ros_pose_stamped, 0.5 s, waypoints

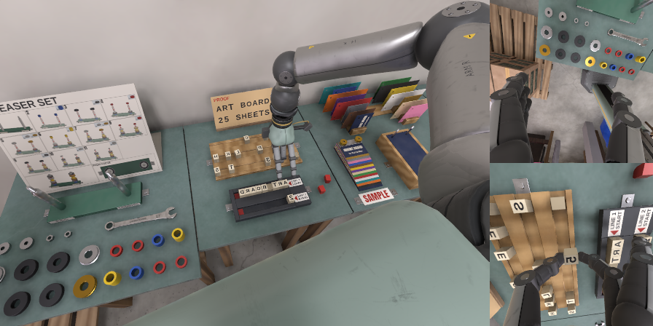R 489 -305 889, -8 1 -100, -98 16 8, 17, tips 0 -19 145, 23 93 137, 0 16 146, -23 91 139. L 347 444 1177, 0 0 -100, 0 -100 0, 126, tips 0 76 145, 23 -74 147, 0 -74 147, -23 -74 147. Base. Head -23 56. Camera 120 -27 1508, 51 -22 -83, -39 -92 0
right_pose: {position: {x: 0.4892, y: -0.3055, z: 0.8890}, orientation: {x: 0.647, y: -0.761, z: -0.028, w: 0.029}}
right_gripper: {position: 0.0169}
right_thumb: {thumb_x: 0.0000, thumb_y: -0.0186, thumb_z: 0.1446}
right_index: {index_x: 0.0230, index_y: 0.0931, index_z: 0.1370}
right_middle: {middle_x: 0.0000, middle_y: 0.0160, middle_z: 0.1462}
right_ring: {ring_x: -0.0230, ring_y: 0.0906, ring_z: 0.1389}
left_pose: {position: {x: 0.3472, y: 0.4439, z: 1.1766}, orientation: {x: 1.000, y: -0.001, z: -0.002, w: 0.001}}
left_gripper: {position: 0.1261}
left_thumb: {thumb_x: 0.0000, thumb_y: 0.0757, thumb_z: 0.1449}
left_index: {index_x: 0.0230, index_y: -0.0741, index_z: 0.1465}
left_middle: {middle_x: 0.0000, middle_y: -0.0741, middle_z: 0.1465}
left_ring: {ring_x: -0.0230, ring_y: -0.0741, ring_z: 0.1465}
base: {forward: 0.0000, left: 0.0000, turn_left: 0.000}
head: {pan: -0.402, tilt: 0.978}

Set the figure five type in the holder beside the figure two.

right_pose: {position: {x: 0.3902, y: -0.2758, z: 0.8897}, orientation: {x: 0.647, y: -0.761, z: -0.028, w: 0.029}}
right_gripper: {position: 0.0025}
right_thumb: {thumb_x: 0.0000, thumb_y: -0.0093, thumb_z: 0.1417}
right_index: {index_x: 0.0230, index_y: 0.0806, index_z: 0.1439}
right_middle: {middle_x: 0.0000, middle_y: 0.0022, middle_z: 0.1404}
right_ring: {ring_x: -0.0230, ring_y: 0.0876, ring_z: 0.1409}
left_pose: {position: {x: 0.3470, y: 0.4437, z: 1.1768}, orientation: {x: 1.000, y: -0.001, z: -0.001, w: 0.001}}
base: {forward: -0.0001, left: -0.0001, turn_left: 0.000}
head: {pan: -0.400, tilt: 0.977}
